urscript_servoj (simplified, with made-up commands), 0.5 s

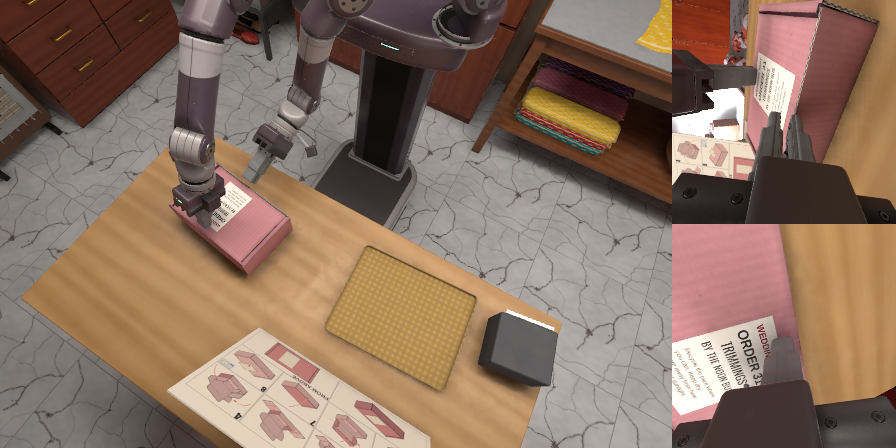R joints -8 73 3 62 -10 25 -65, 637 -123 889, 28 -3 -96, 95 -14 28, 0. L joints -48 48 66 54 44 -54 -99, 488 -98 895, 89 -14 -44, -44 5 -90, 9. Torso joints 815. Base. Camera 797 308 1656, -36 -20 -91, -51 86 1
right: servoj([-0.1421, 1.2821, 0.0603, 1.0824, -0.1674, 0.4433, -1.1394])
right: rq_move(255)
left: servoj([-0.8374, 0.8309, 1.1439, 0.9439, 0.7711, -0.9452, -1.7276])
left: rq_move(232)
set_torso([0.815])
set_base([0.000, 0.000, 0.0000])

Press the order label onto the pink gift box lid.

right: servoj([-0.1424, 1.2895, 0.0600, 1.0771, -0.1651, 0.4430, -1.1412])
left: servoj([-0.8259, 1.1012, 1.0937, 0.7732, 0.7349, -1.0517, -1.6829])
left: rq_move(230)
set_base([0.000, 0.000, 0.0001])
